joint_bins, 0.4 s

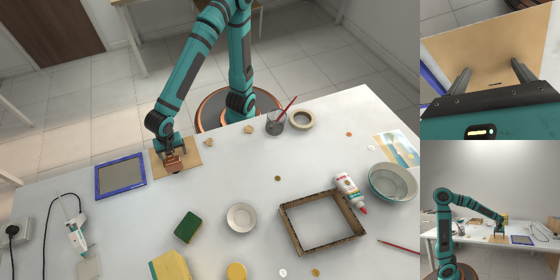R joints 41 -2 123 0 58 -55, 457 -343 16, 1 0 -100, -23 97 0, 90. Base. Camera 998 -122 890, -56 -5 -82, 5 99 -10

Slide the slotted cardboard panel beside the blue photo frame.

133 125 131 128 128 123 208 128 128 128
